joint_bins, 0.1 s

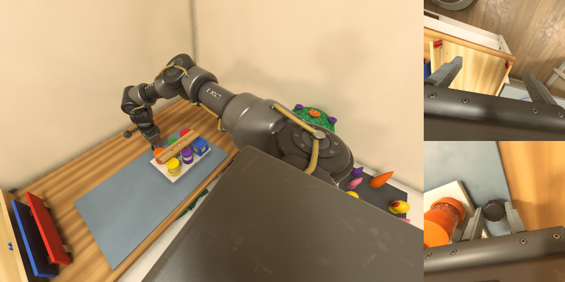R joints 90 24 -125 61 -59 16 -127, 631 -322 839, 0 0 -100, 98 -19 0, 39. L joints -8 123 5 132 -64 20 140, 334 476 1081, 0 0 -100, 0 100 0, 110. Torso joints 762. Base. Head -54 48. Camera 96 -64 1456, 39 -55 -74, -81 -58 0

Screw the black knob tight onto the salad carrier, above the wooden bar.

128 128 128 128 128 128 128 64 128 128 128 128 128 128 128 255 128 128 128 128 128 128
